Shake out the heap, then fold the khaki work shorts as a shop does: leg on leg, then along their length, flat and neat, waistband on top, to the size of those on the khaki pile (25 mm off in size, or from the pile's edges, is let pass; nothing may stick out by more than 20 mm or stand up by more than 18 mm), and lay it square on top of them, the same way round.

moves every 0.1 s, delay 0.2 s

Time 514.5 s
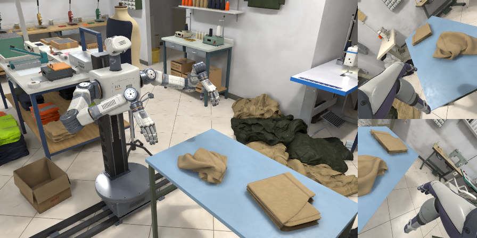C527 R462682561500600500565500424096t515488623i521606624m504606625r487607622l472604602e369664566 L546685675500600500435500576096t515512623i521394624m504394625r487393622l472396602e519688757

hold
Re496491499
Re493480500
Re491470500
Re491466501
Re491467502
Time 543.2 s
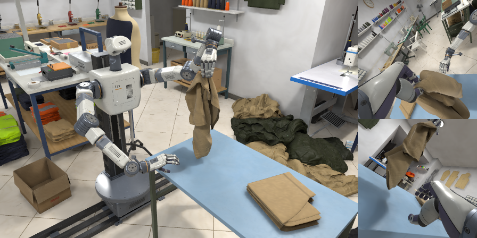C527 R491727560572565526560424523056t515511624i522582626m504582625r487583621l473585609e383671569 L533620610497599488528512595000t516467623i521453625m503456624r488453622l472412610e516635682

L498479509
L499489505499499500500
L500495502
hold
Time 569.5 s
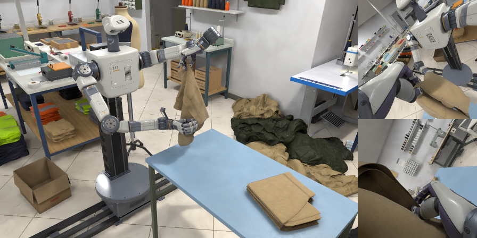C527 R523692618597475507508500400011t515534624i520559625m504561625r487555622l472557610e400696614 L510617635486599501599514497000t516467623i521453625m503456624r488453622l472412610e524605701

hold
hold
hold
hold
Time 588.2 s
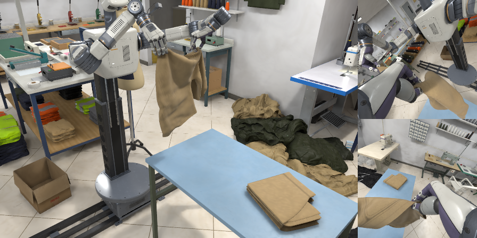C527 R483581584530594517550500413000t517540626i523553626m504548625r487547622l472549610e396590574 L522594638486599498598514514000t516467623i521453625m503456624r488453622l472412610e528579708

B500550500
B500559501
B500564501
B501565500
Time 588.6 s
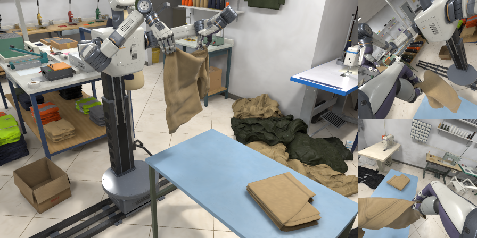C527 R495581595530594517550500413000t517540626i523553626m504548625r487547622l472549610e406590583 L535594648486599498598514514000t516467623i521453625m503456624r488453622l472412610e538579717

B501562500
B500555500
B500546500
B500534500
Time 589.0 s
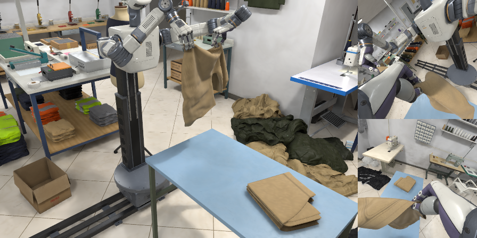C527 R517581613530594517550500414000t517540626i523553626m504548625r487547622l472549610e427590600 L556594666485599498598515514000t516467623i521453625m503456624r488453622l472412610e559579734

B500521500
hold
hold
hold
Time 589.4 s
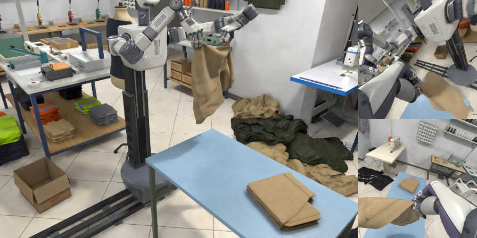C527 R527581622529594517550500413000t517540626i523553626m504548625r487547622l472549610e439590610 L567594675485599498598515514000t516467623i521453625m503456624r488453622l472412610e570579744

hold
R501499502
hold
hold
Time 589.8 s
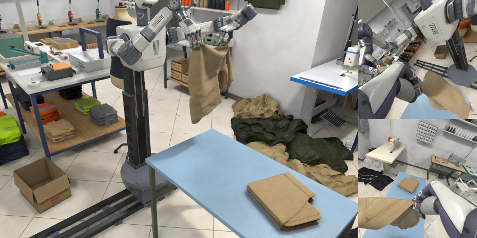C527 R525581620530594517550500413000t517540626i523553626m504548625r487547622l472549610e439590610 L565594673486599498598514514000t516467623i521453625m503456624r488453622l472412610e570579744

hold
hold
hold
hold
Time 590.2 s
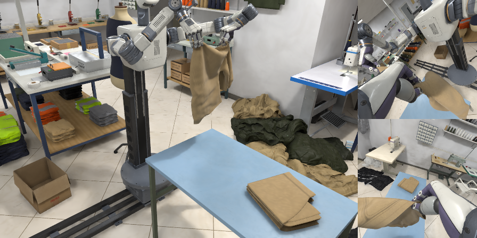C527 R526581621530594517550500413000t517540626i523553626m504548625r487547622l472549610e439590610 L566594674486599498598515514000t516467623i521453625m503456624r488453622l472412610e571579744

hold
hold
hold
hold
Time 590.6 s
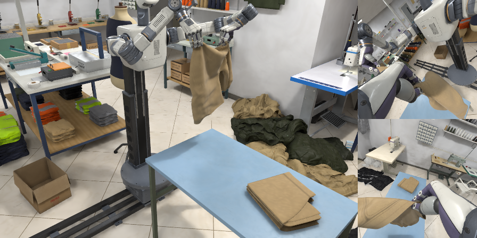C527 R526581621530594517550500413000t517540626i523553626m504548625r487547622l472549610e439590610 L565594674486599498598515514000t516467623i521453625m503456624r488453622l472412610e571579744

R499500500
hold
hold
hold
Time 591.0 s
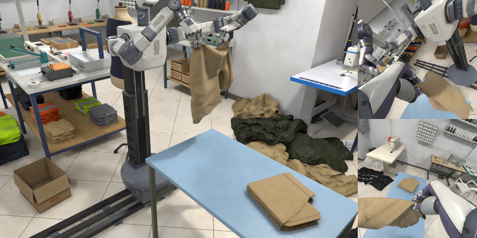C527 R526581620530594517550500413000t517540626i523553626m504548625r487547622l472549610e439590610 L565594674486599498598514514000t516467623i521453625m503456624r488453622l472412610e571579744

hold
hold
hold
hold
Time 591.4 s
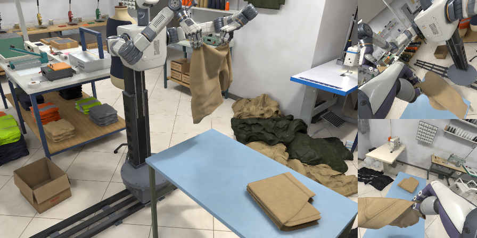C527 R526581621530594517550500413000t517540626i523553626m504548625r487547622l472549610e439590610 L566594674486599498598515514000t516467623i521453625m503456624r488453622l472412610e571579744

hold
L500500500
L498504498500499501500
L496508495500499502500
